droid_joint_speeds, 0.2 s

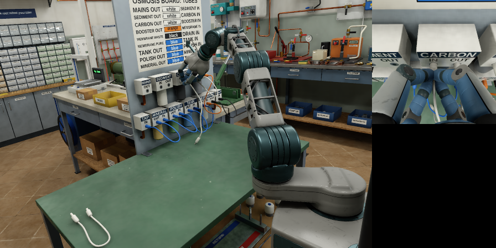R joints -31 72 36 43 -47 51 146, 754 -164 305, 73 -2 -69, -51 -69 -52, 3, tips 0 -11 157, 10 0 157, 0 11 159, -12 0 160. Torso joints 579. Base. Camera -109 712 538, 67 -66 -34, -72 -69 -8

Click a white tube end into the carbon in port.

[-0.17, 0.28, -0.13, 0.16, -0.09, -0.05, -0.02, 0.91, 0.000, -0.072, 0.009, 0.088, 0.000, 0.016, 0.000, 0.105, 0.021, -0.110, 0.000, 0.023, 0.000, 0.000, 0.000, 0.00]
